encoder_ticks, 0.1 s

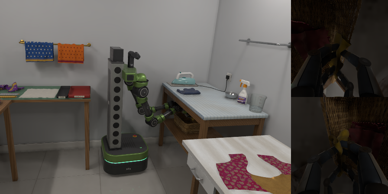R joints -19 20 89 -33 -27 -145, 762 -29 549, 72 11 -69, -69 -1 -72, 0, tips 0 -7 142, 12 8 145, -12 9 145. L joints -17 19 91 -33 -28 -143, 762 56 549, 72 -10 -69, 69 5 72, 0, tips 0 7 143, 12 -8 145, -12 -9 145. Torso joints 172. Base. Camera -481 -2148 1478, 29 91 -30, 96 -29 6
1827,2276,3065,1670,1743,400,0,0,-7,142,12,8,145,-12,9,145,1852,2266,3082,1670,1733,424,0,0,7,143,12,-8,145,-12,-9,145,172,0,0,2048

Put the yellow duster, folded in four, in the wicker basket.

1838,2312,2996,1695,1749,388,0,0,-1,140,12,3,143,-12,3,143,1862,2302,3013,1693,1738,412,0,0,0,140,12,-2,143,-12,-2,143,172,0,0,2048
